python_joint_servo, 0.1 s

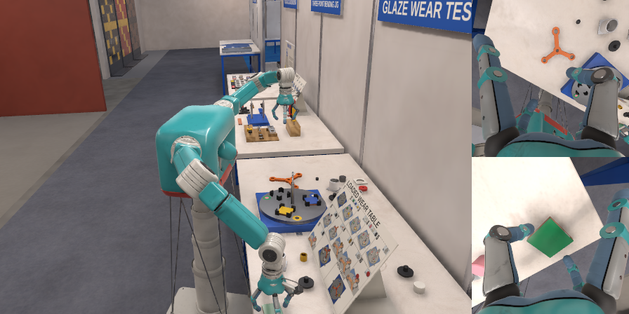R joints 80 85 -121 78 -63 49 -26, 401 -600 24, -1 0 -100, -93 -36 1, 67, tips 0 -40 121, 96 0 108, 0 40 121, -97 0 108. L joints 84 87 -52 120 -64 105 63, 343 329 335, 0 1 -100, 100 9 0, 66, tips 0 39 119, 94 0 111, 0 -39 119, -94 0 110. Torso joints 492. Base. Camera 526 -1499 897, -22 90 -38, 98 22 -4
right.servo_j([1.394, 1.480, -2.104, 1.370, -1.098, 0.855, -0.448])
right.gripper.move(0.067)
right.move_thumb(0.000, -0.040, 0.121)
right.move_index(0.096, 0.000, 0.108)
right.move_middle(0.000, 0.040, 0.121)
right.move_ring(-0.097, 0.000, 0.108)
left.servo_j([1.473, 1.515, -0.901, 2.101, -1.119, 1.833, 1.099])
left.gripper.move(0.066)
left.move_thumb(0.000, 0.039, 0.119)
left.move_index(0.094, 0.000, 0.111)
left.move_middle(0.000, -0.039, 0.119)
left.move_ring(-0.094, 0.000, 0.110)
torso.move(0.492)
base.move(0.000, 0.000, 0.000)

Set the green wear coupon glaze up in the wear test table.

right.servo_j([1.361, 1.457, -2.099, 1.350, -1.087, 0.829, -0.454])
right.move_index(0.097, 0.000, 0.108)
right.move_middle(0.000, 0.040, 0.120)
right.move_ring(-0.096, 0.000, 0.108)
left.move_thumb(0.000, 0.040, 0.119)
left.move_index(0.096, 0.000, 0.108)
left.move_middle(0.000, -0.040, 0.120)
left.move_ring(-0.097, 0.000, 0.108)
